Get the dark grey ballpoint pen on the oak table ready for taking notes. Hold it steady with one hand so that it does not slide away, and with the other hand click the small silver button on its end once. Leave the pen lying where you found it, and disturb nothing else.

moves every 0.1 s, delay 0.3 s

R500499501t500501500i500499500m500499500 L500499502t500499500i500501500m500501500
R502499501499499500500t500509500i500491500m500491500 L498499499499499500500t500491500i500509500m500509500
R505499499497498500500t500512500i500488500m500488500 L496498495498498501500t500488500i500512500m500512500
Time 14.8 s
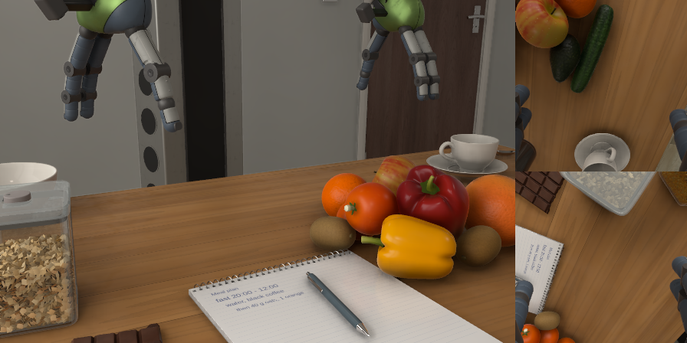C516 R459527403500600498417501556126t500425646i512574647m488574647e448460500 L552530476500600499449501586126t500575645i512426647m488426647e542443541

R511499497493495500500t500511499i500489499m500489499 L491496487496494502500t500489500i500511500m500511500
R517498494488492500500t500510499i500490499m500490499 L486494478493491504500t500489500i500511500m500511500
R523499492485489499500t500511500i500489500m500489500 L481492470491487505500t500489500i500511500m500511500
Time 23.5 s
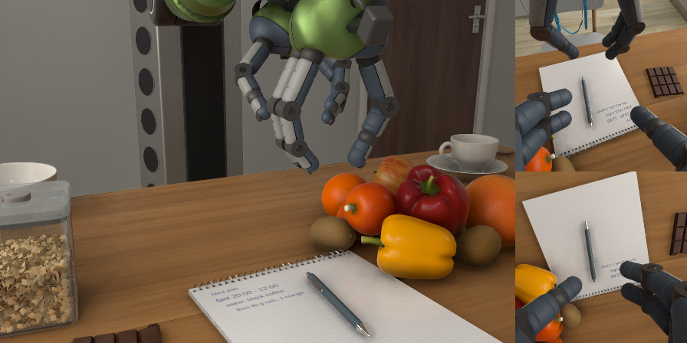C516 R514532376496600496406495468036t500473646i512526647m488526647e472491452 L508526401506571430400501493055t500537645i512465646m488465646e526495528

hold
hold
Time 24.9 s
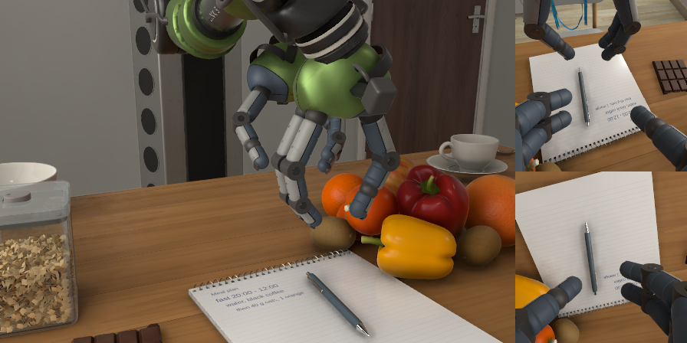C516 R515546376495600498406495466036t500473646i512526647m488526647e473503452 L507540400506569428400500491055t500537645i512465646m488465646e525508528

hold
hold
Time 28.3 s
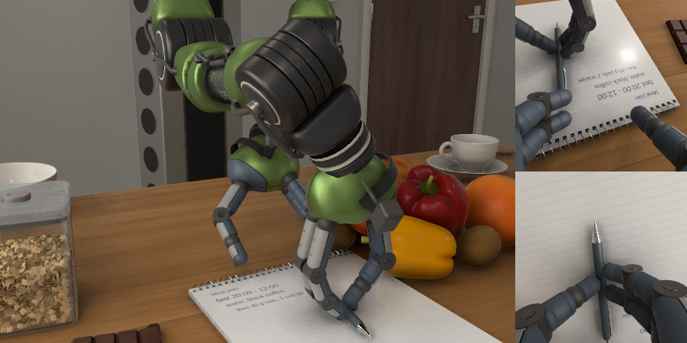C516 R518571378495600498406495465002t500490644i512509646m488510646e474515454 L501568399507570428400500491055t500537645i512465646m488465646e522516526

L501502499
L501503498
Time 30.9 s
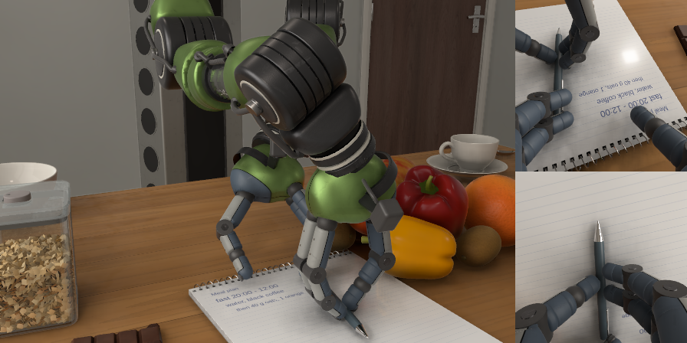C516 R518571378495600498406495466001t500490645i512509646m488509646e474515453 L502569394508569428401501490054t500537645i512465646m488467646e522506518

L500502505m500490502
L498499508m500489502
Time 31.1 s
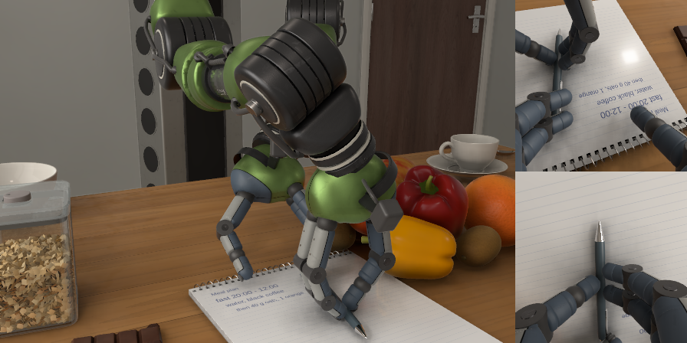C516 R518571378495600498406495466001t500490645i512509646m488508646e474515453 L502569394508569428401501490054t500537645i512465646m488466646e522505518

L496495512
L496492514
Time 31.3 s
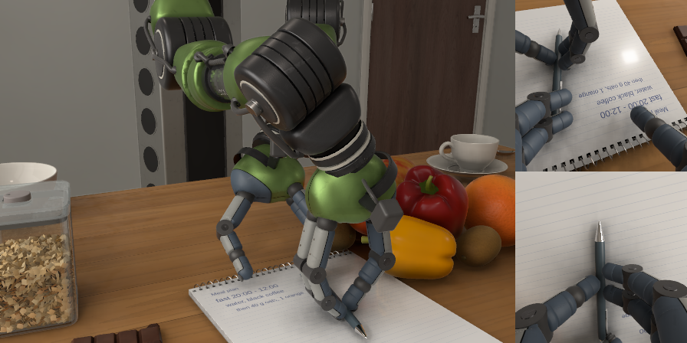C516 R518571378495600498406495466001t500490645i512509646m488508646e474515453 L502569394508569428401501490054t500537645i512465646m488466646e522506518

L497492511m500494500
Lm500501499
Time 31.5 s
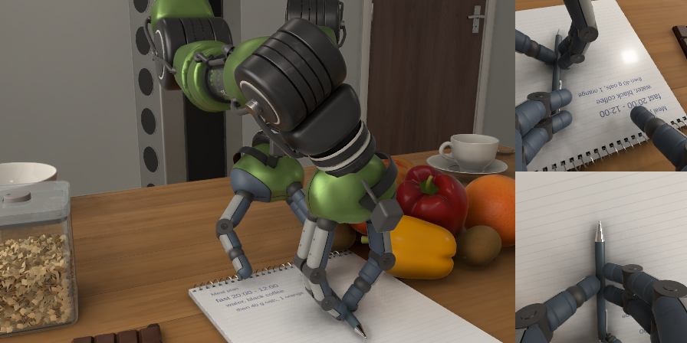C516 R518571378495600498406495466001t500490645i512510646m488508646e474515453 L502569394508569428400501490055t500537645i512465646m488464648e522508519

Lm500507498
Lm500508498
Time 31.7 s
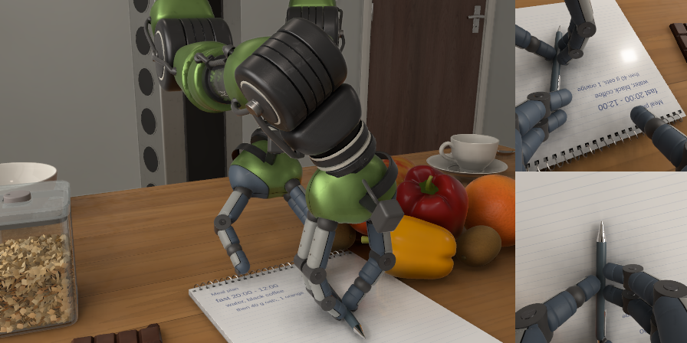C516 R518571378495600498406495466001t500491645i512510646m488508646e474515453 L501568396507570429400500490058t500537645i512465646m488458648e522512523

hold
hold
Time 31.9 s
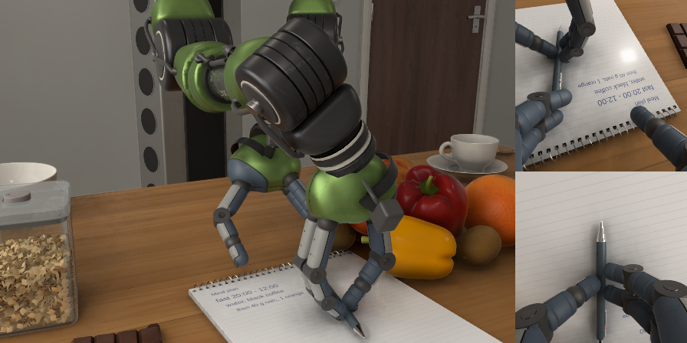C516 R518571378495600498406495466001t500491645i512510646m488508646e474515454 L501567398507570428400500490059t500537645i512465646m488456648e522514524

R499503502t500501500i500497499m500499500 L502495501t500507500i500492500m500494500
R500500502t500499500i500499500m500499500 L505491501
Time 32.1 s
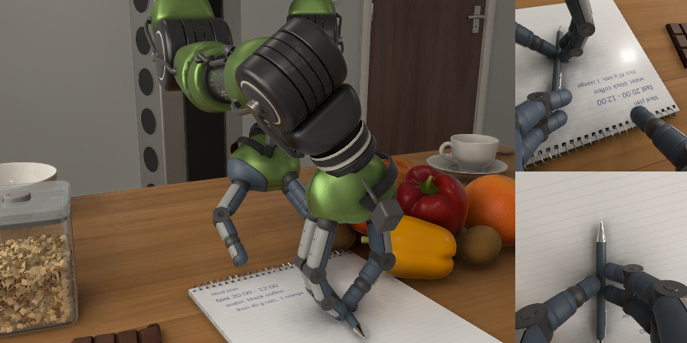C516 R518571378495600498406495466001t500491645i512510646m488508646e474515454 L501567398507570428400500490057t500537645i512465646m488461647e522514524

R500497502t500498500i500501500m500501500 L509485501t500506500i500494500
R500493502t500497500i500503500m500503500 L512482501m500497500
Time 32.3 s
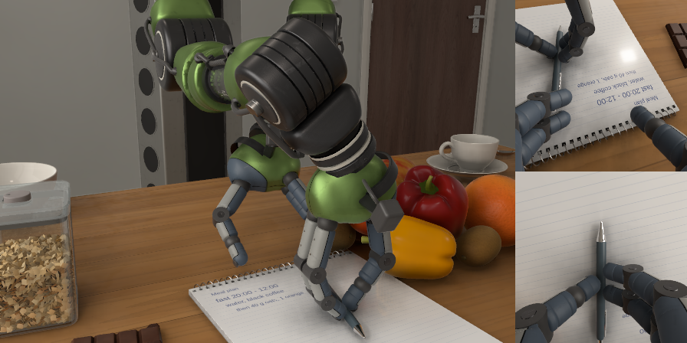C516 R518571378495600498406495466001t500491645i512510646m488508646e474515454 L501567398507570428400500490055t500537645i512465646m488464646e522514524

R499485502t500496500i500504500m500504500 L515476501
R497477502t500492500i500508500m500509500 L517472501
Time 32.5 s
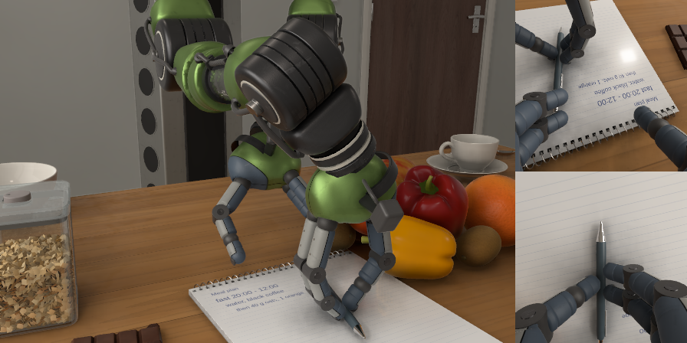C516 R518571378495600498406495466002t500490645i512510647m488509646e474515454 L501567398507570428400500490062t500540646i512461647m488461646e523515525

R495470502t500485500i500515500m500516500 L519469501
R492467502t500478500i500522500m500523500 L519470501
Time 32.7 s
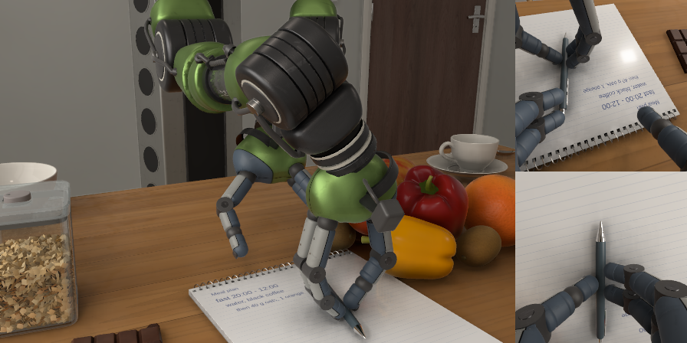C516 R518570378495600498406494466005t500488645i512511647m488510646e474515454 L503564398507570429400500490069t500544645i512458647m488458646e523515525

R490465501t500476500i500524500m500525500 L518472501
R488464501t500483500m500518500 L517474501
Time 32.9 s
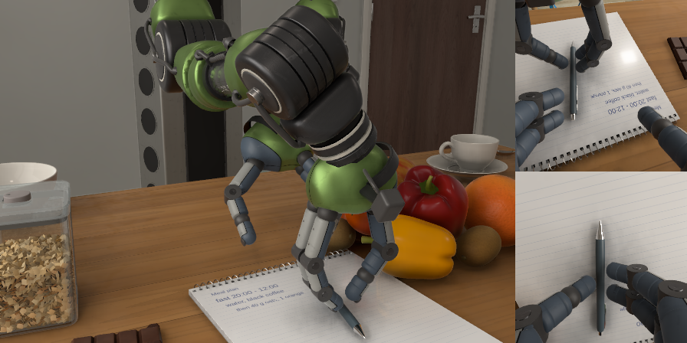C516 R518567378495600498406494465012t500485645i512515647m488513646e474515454 L506559398507570429400500491069t500544645i512458647m488457646e525516526

R488466501 L514477501
R488470502 L511481501
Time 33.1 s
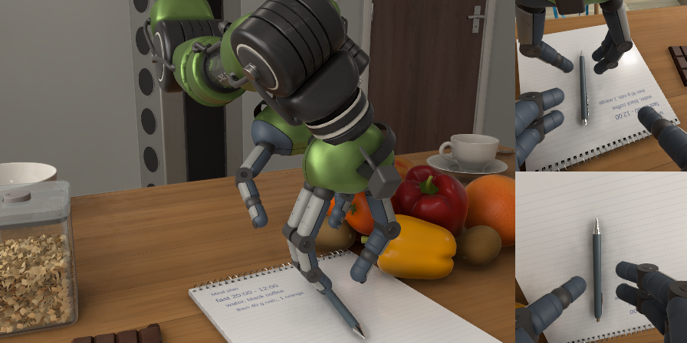C516 R517562378495600498406494466035t500473645i512526647m488525646e473515454 L509554398507570428400500491069t500544645i512457647m488457646e526516526

R490476502 L508486501
R492482502 L506490501
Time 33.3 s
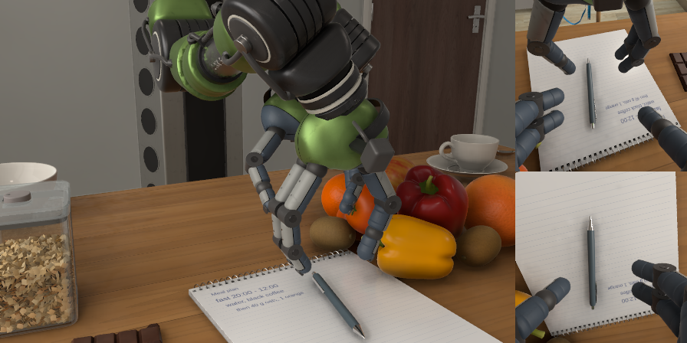C516 R515556378495600498406494466062t500460645i512539647m488539647e473515453 L512550397507570428400500490069t500544645i512457647m488457646e527516526

L504494501
R498495501
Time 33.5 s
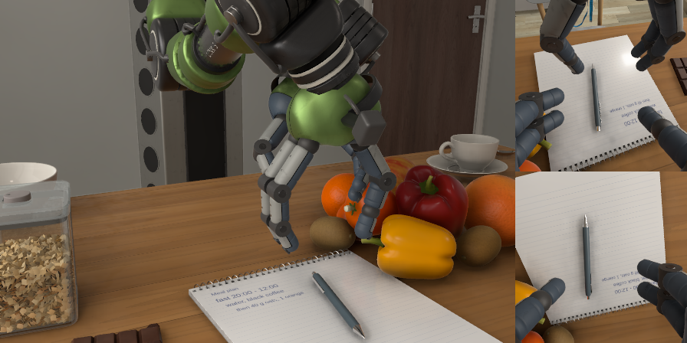C516 R513551378495600498406494465068t500457645i512542647m488542646e472514452 L514547397507570429400500491069t500544645i512457647m488457646e528516526

hold
hold
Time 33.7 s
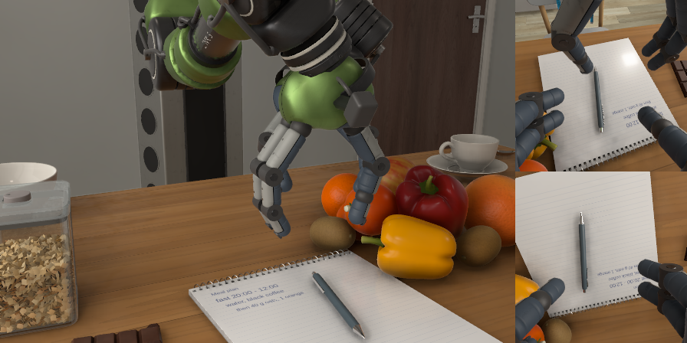C516 R512548378495600498406494466069t500457645i512543647m488542646e471514452 L515545397507570428400500491069t500544645i512457647m488457646e529515525

hold
hold
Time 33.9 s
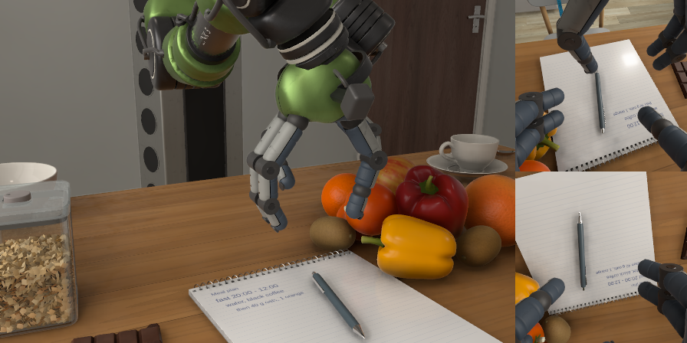C516 R511547378495600498406494466069t500457645i512543647m488542646e471514452 L516544397507570429400500490069t500544645i512457647m488457646e529515525

hold
L499499503
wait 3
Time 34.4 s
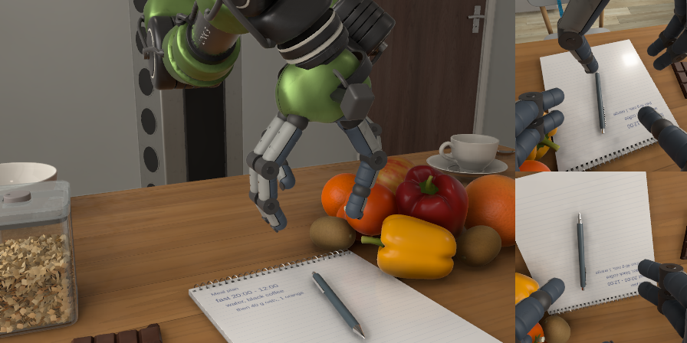C516 R511547378495600498406494466069t500457645i512543647m488542646e471514452 L516544397507570429400500490069t500544645i512457647m488457646e529515525

hold
hold
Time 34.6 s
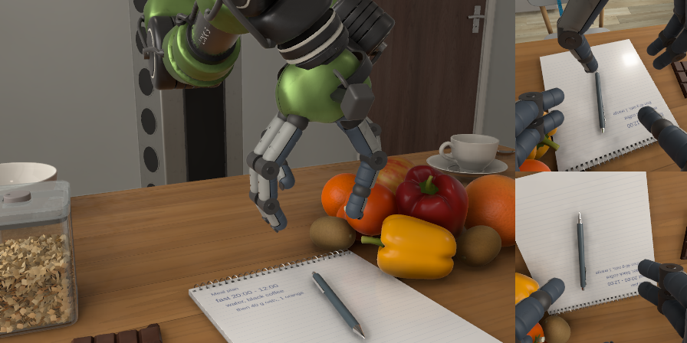C516 R511547378495600498406494466069t500457645i512543647m488542646e471514452 L516544398507570429400500490069t500544645i512457647m488457646e529516525

hold
hold
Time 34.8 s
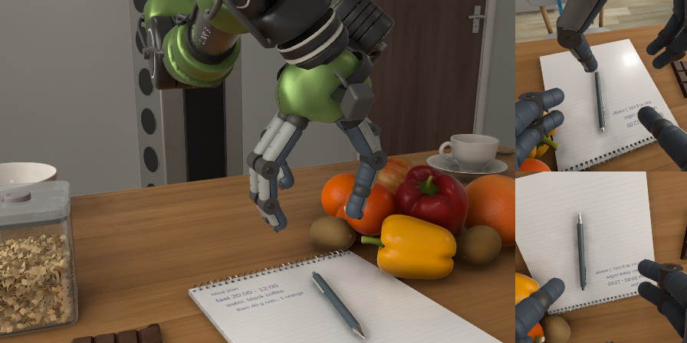C516 R511547378495600498406494466069t500457645i512543647m488542646e471514452 L516544398507570429400500490069t500544645i512457647m488457646e529516525

hold
hold
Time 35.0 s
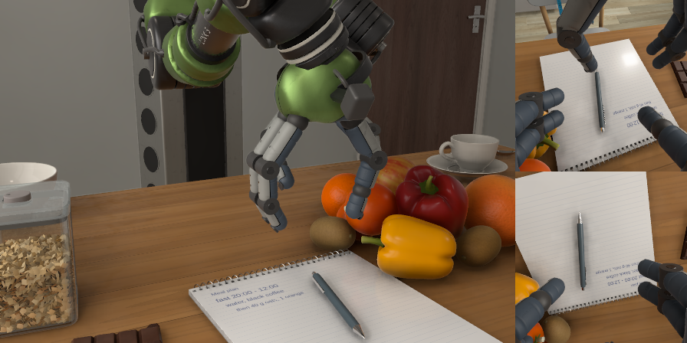C516 R511547378495600498406494466069t500457645i512543647m488542646e471514452 L516544398507570429400500490069t500544645i512457647m488457646e529516525

hold
hold
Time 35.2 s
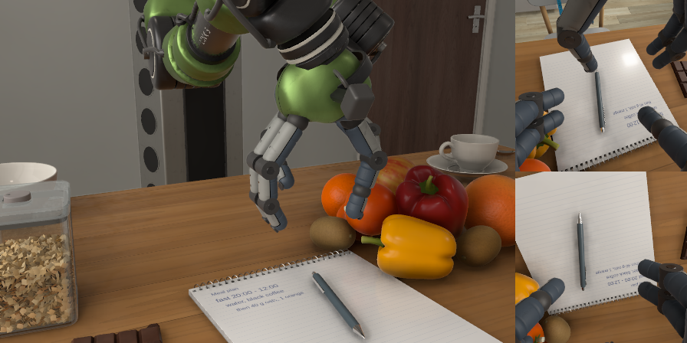C516 R511547378495600498406494466069t500457645i512543647m488542646e471514452 L516544398507570429400500490069t500544645i512457647m488457646e529516525

hold
hold
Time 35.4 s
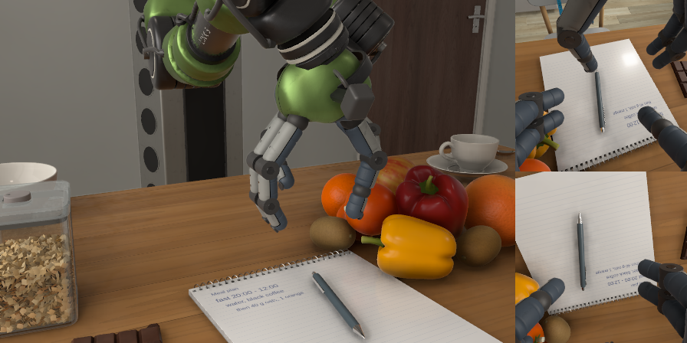C516 R511547378495600498406494466069t500457645i512543647m488542646e471514452 L516544398507570429400500490069t500544645i512457647m488457646e529516525

done
